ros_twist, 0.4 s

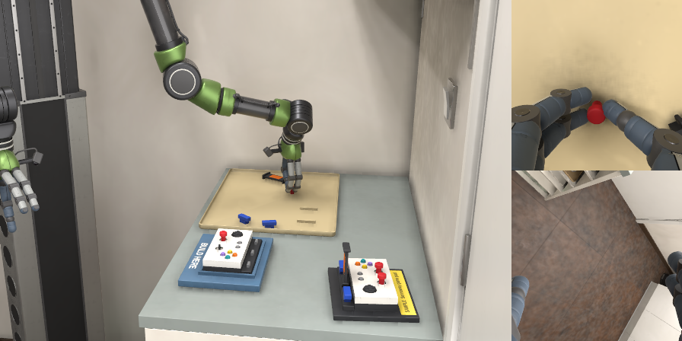R 310 -221 1003, 58 0 -82, 82 0 58, 126, tips 0 -75 146, 12 74 147, -12 74 147. L 246 607 860, 3 -2 -100, -93 37 -4, 10, tips 0 14 146, 12 -13 146, -12 -14 147. Base. Camera 1600 -653 1534, -73 61 -32, 64 77 0

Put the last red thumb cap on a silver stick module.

right_twist: {linear: {x: 0.000, y: 0.000, z: 0.000}, angular: {x: 0.00, y: 0.00, z: 0.00}}
right_gripper: {position: 0.126}
right_thumb: {thumb_x: 0.000, thumb_y: 0.000, thumb_z: 0.000}
right_index: {index_x: 0.000, index_y: 0.000, index_z: 0.000}
right_middle: {middle_x: 0.000, middle_y: 0.000, middle_z: 0.000}
left_twist: {linear: {x: 0.002, y: -0.002, z: 0.059}, angular: {x: 0.00, y: 0.00, z: 0.00}}
left_gripper: {position: 0.000}
left_thumb: {thumb_x: 0.000, thumb_y: 0.000, thumb_z: 0.000}
left_index: {index_x: 0.000, index_y: 0.000, index_z: 0.000}
left_middle: {middle_x: 0.000, middle_y: 0.000, middle_z: 0.000}
cmd_vel: {linear: {x: 0.000, y: 0.000}, angular: {z: 0.000}}
